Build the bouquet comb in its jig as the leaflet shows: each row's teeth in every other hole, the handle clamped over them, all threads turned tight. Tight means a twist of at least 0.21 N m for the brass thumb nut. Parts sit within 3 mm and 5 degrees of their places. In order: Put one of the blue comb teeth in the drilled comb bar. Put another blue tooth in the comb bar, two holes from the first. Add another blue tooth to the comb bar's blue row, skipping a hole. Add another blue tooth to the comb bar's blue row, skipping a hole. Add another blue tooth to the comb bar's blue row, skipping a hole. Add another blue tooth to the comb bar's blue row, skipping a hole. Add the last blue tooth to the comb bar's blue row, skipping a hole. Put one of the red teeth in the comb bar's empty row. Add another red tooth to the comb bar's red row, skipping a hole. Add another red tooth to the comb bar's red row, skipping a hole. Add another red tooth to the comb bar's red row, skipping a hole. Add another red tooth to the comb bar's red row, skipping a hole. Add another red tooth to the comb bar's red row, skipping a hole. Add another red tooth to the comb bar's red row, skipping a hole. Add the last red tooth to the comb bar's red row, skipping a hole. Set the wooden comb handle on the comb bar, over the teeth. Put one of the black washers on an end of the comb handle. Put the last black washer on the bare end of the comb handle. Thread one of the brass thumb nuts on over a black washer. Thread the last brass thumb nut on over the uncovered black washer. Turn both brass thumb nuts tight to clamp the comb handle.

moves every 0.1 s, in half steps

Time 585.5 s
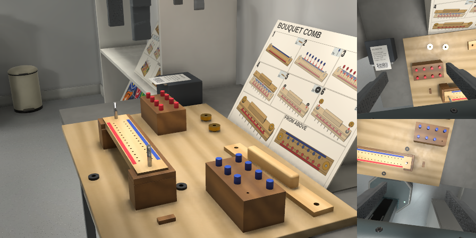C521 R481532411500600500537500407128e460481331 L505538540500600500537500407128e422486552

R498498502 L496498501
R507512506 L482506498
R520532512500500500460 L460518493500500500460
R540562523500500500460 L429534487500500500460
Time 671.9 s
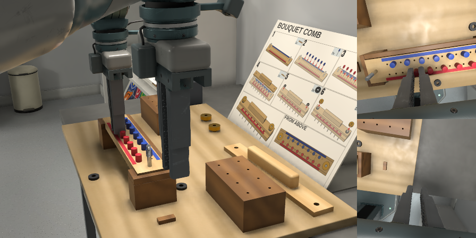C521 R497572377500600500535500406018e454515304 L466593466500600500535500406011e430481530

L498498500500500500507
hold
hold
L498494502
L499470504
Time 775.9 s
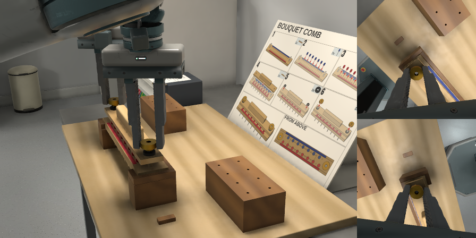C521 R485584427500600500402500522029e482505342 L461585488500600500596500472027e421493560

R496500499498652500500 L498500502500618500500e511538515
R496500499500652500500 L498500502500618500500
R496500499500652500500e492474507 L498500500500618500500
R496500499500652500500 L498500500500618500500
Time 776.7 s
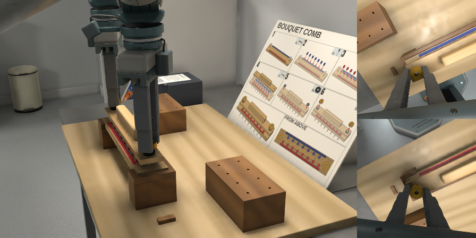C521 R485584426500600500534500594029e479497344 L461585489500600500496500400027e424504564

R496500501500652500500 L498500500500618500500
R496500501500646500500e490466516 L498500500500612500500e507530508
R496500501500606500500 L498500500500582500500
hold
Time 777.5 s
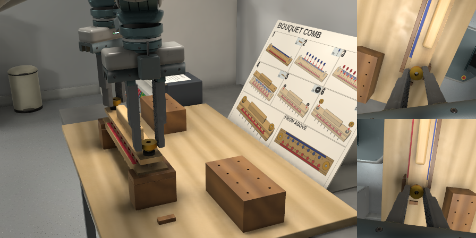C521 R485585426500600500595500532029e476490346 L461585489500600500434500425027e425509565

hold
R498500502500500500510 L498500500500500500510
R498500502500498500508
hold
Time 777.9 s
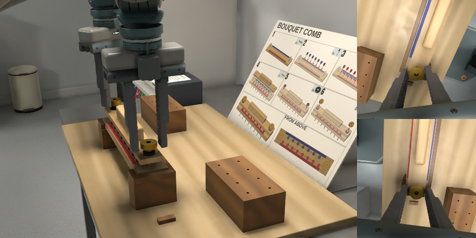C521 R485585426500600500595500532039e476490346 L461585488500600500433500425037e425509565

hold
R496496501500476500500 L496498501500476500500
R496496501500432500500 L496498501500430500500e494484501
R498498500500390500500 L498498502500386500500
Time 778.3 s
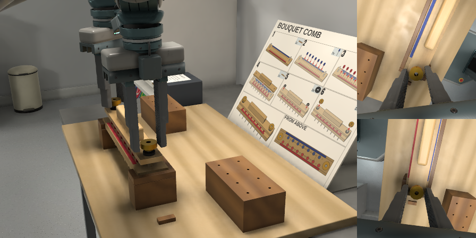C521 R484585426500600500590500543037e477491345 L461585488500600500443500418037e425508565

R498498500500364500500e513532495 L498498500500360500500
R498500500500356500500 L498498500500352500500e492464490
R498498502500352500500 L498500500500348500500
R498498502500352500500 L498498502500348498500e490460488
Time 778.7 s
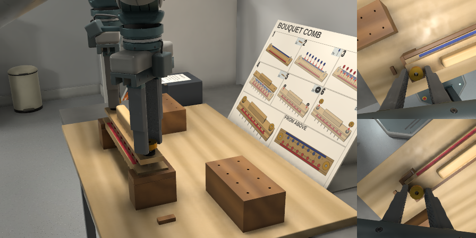C521 R485585426500600500534500594037e479496344 L461585488500600500519500402037e424502563

R498498502500352500500 L498498502500346500500
R498498500500352500500e511530496 L496498501500346500500e489458485
R498498502500352500500 L498498500498346500500
R498498502500352500500e511526498 L498498500500348500500e488454479
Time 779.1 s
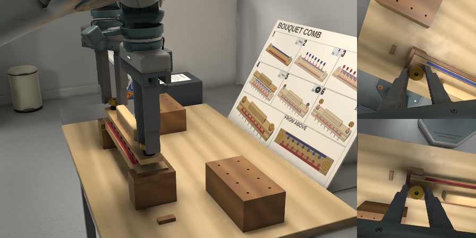C521 R485585426500600500454500589037e480501343 L461585488500600500587500450037e422495560

R498498502500352500500 L498498502500348500500
R498498500500352500500e509524498 L498498502500348500500
R498498500500352500500 L498498502500346498500
R498498502500352500500 L498498500500346498500e486448468
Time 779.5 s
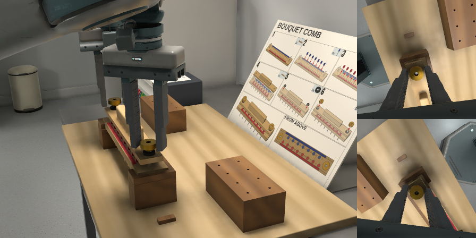C521 R485585426500600500403500526037e482505342 L461585488500600500595500533037e420488557

R498498502500350500500 L498498502500346500500
R498500502500350500500e508524500 L498498502500348500500e486444460
R498500500500352500500 L498498502500348500500
R498498502500352500500e507518504 L498498502500348500500
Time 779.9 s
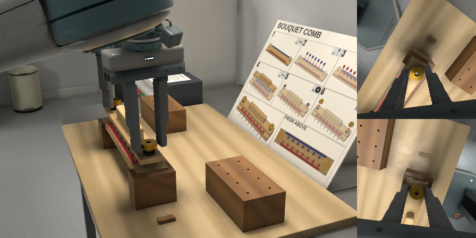C521 R485585426500600500416500446037e483509342 L461585488500600500537500593037e418479550

R496498501500352500500 L496498499500348500500
R496498501500352500500 L498498502500346498500e483440437
R498498500500352500500 L498498502500346498500
R498498500500352500500e507522506 L498498502500346498500
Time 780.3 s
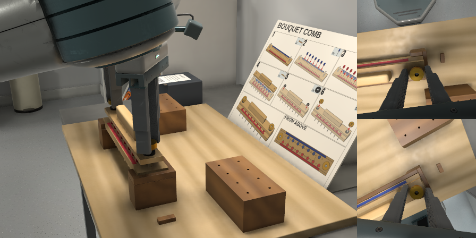C521 R485585426500600500483500401037e484513341 L461585488500600500454500589037e415469541

R498498500498352500500 L498496502500348500500
R498498502498352500500e507516506 L498498502500348500500
R497498503500352500500 L500498502500348500500
R498498502500376500500 L500498502500374500500
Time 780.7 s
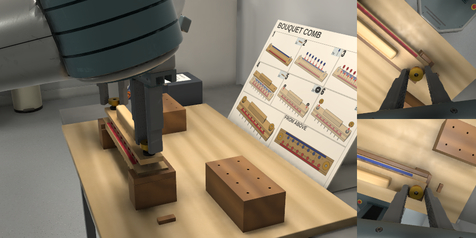C521 R485585426500600500561500421037e485516342 L461585488500600500403500524037e412460528

R498498500500420500500 L500496502500418500500
R498498502500462500463 L498498502500462500463
hold
hold
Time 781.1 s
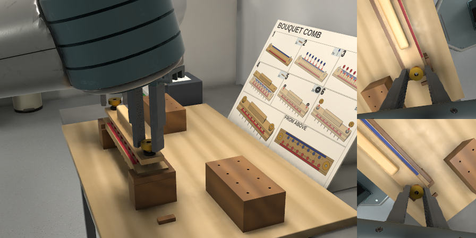C521 R485585426500600500585500447029e485518341 L461585488500600500401500488037e410457522

hold
R498498502
Re500494502
R498498502500524498500 L496498501500524500500e510516531
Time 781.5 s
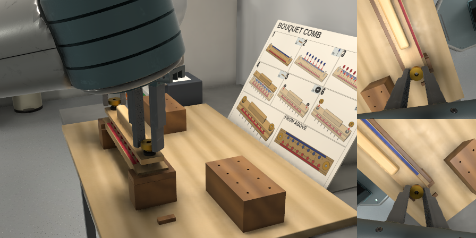C521 R485585426500600500585500447029e485518341 L461585488500600500401500488027e410457522

R498498502500564498500 L496500499500570500500e524552595
R498498502500604500500 L496498501500610500500e532582634
R498498502500628500500 L498498502498636500500
R498498502500638500500 L498498502498646500500
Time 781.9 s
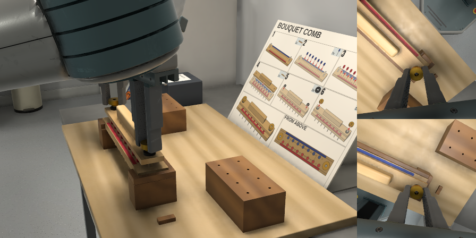C521 R485585426500600500553500415027e485515341 L461585488500600501407500536027e414466537

R498498502500640500500e497482505 L498498500498650500500
R498498500500640500500 L498498500498650500500
R498498500500640500500 L498500500498650500500
R498498500500640500500e497480505 L498500500498648502500e519566553
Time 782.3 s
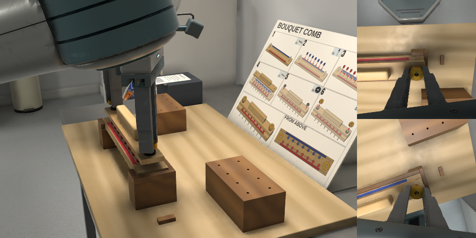C521 R485585426500600500478500403027e484513341 L461585488500600500464500593027e417477549

R498498502500642500500 L498498502500650500500
R498498502500642500500 L498498502500650500500
R498498500500642500500e495478505 L498500502500650500500
R498498500500640500500 L498500502500648500500
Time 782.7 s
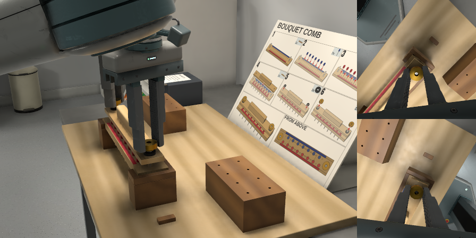C521 R485585426500600500415500447027e483510342 L461585488500600500545500589027e420486556

R498498500500640500500 L498498502500648500500e515554526
R496498499500640500500 L496498501500650500500
R496498499500640500500e494478507 L498498502500650500500e512548521
R496498499500640500500 L496500501500650500500
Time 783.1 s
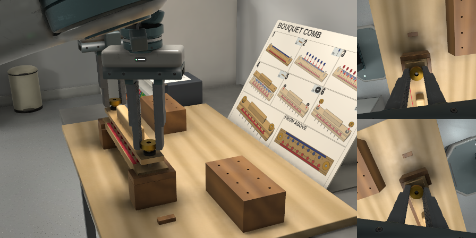C521 R485585426500600500403500523027e482506342 L461585488500600500596500526027e422495560

R496498499500640500500e494474509 L498500502500650500500e511544515
R496498499500640500500 L496500499500650500500
R498498500500642500500 L498500500500650500500
R498498502500642500500e494474511 L498500500500650500500e512544511
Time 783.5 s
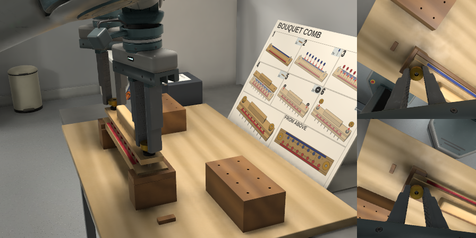C521 R485585426500600500447500585027e481502343 L461585488500600500584500446027e423501563

R498498502500642500500 L498500502500650500500
R498500502500640500500 L498500502500650500500
R498500502500640500500e494472511 L498500502500650500500e509540508
R498500502500640500500 L498500500500648500500
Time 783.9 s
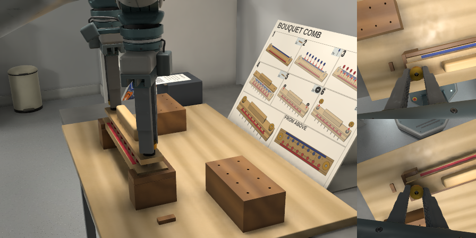C521 R485585426500600500523500597027e479498344 L461585488500600500516500401027e425508565

R498500502500640500500 L498500500500648498500
R498500502500640500500e491470514 L498500500500650498500e507534506
R498500502500640500500 L498500500500650500500
R498500502500618500500 L498500502500626500500
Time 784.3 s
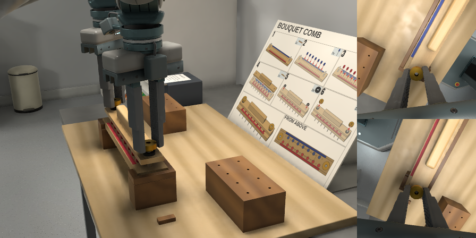C521 R485585426500600500585500553027e477493345 L461585488500600500438500422027e426513565

R498498502500576500500 L498500502500580500500
hold
hold
hold
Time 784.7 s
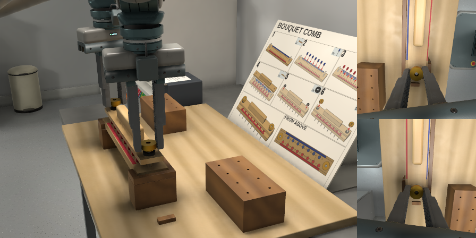C521 R485585426500600500597500522027e476491346 L461585488500600500415500448027e427516566

hold
R498498502500500500510 L498498502500500500510
hold
hold
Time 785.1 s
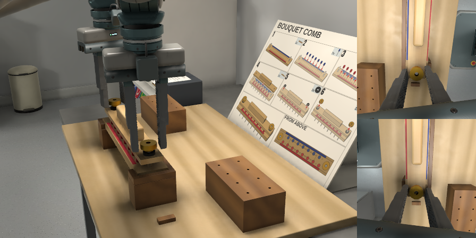C521 R485585426500600500598500522037e476491346 L461585489500600500415500448037e427516566

R498498502 L496498499
R498498502500492500500 L496498499500492498500
R498498502500454500500 L496498499500452500500e498488498
R498498500500410500500 L498498500500406500500
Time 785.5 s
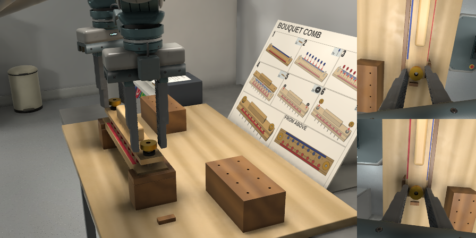C521 R485585426500600500594500534037e477491346 L461585488500600500422500437037e427515566

R498498500500376500500e513528495 L498498500500368500500e493470496
R498500500500360500500 L498500500500352500500
R498498502500354500500 L498498502500346500500e491464494
R496500501500352500500 L498498502498344500500
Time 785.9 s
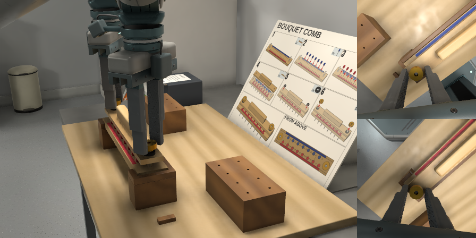C521 R485585426500600500544501590037e479496344 L461585488500600500492500400037e426510565

R498498502500352500500e512528492 L498498502500344500500
R498498500500352500500 L498498502500344500500
R498498502500352500500 L498498500500344500500e492462488
R498500502500352500500e511528496 L498498500500344500500
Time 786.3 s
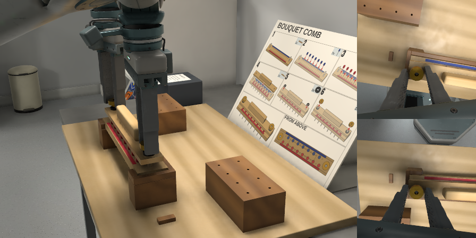C521 R485585426500600499463501593037e480501343 L461585488500600500571500430037e424504563

R498498502500352500500 L498498500500344500500
R498498500502352500500e507524495 L498498500498344500500
R498498500500352500500 L496498501498344500500
R498498500500350500500 L498498502500344498500e487454483
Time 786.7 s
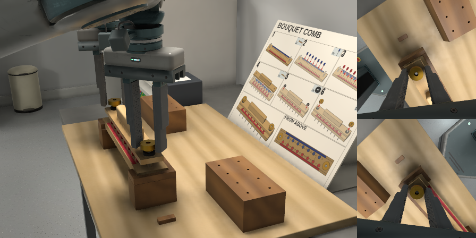C521 R485585426500600500407500536037e481504342 L461585488500600500600500509037e423497561

R496498501500350500500 L496498501500344500500
R496498501500352500500e508526500 L498498502500344500500e489450473
R498498502500352500500 L498498502500344500500
R498498502500352500500e508522502 L498498502500344500500
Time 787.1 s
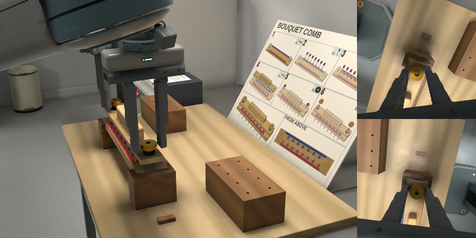C521 R485585426500600500411500455037e483509342 L461585488500600500557500582037e420489557

R498498500500352500500 L498498502500344500500
R498498502500352500500e508520502 L498498502500344500500e486444460
R498498500498352500500 L498498500500344500500
R498498500498352500500 L498498500500344500500
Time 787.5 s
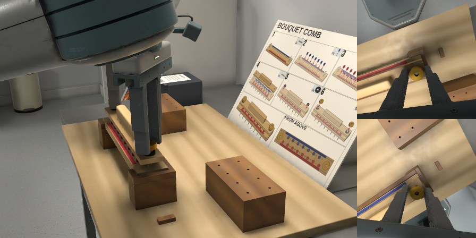C521 R485585426500600500473500404037e484512341 L461585488500600500474500596037e418480551

R498500502500352500500e507520504 L498498502500344500500
R498498502500352500500 L498498502500344500500
R498498502500352500500 L498498502500344500500
R496498501500358500500e505518503 L498498502500350500500
